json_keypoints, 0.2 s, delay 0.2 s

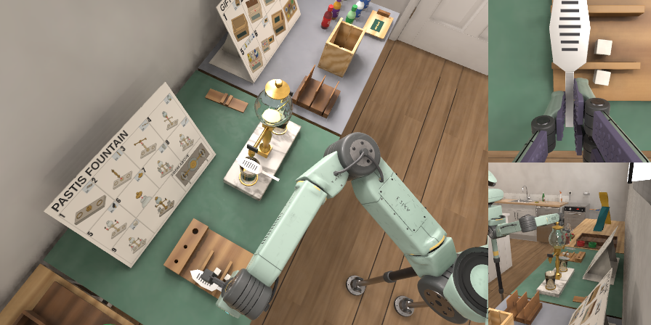R 690 171 65, 17 -2 -99, -16 -99 -1, 7. Base. Camera 668 232 961, 11 -42 -90, -94 -34 4
{"arm": {"points": [670.5, 173.2, 183.3, 692.6, 184.3, 65.2, 688.3, 157.8, 64.9]}, "base": [0.0, 0.0, 0.000]}

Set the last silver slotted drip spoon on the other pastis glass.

{"arm": {"points": [647.2, 121.0, 206.3, 670.6, 127.4, 88.4, 667.2, 107.6, 88.3]}, "base": [0.0, -0.1, 0.000]}
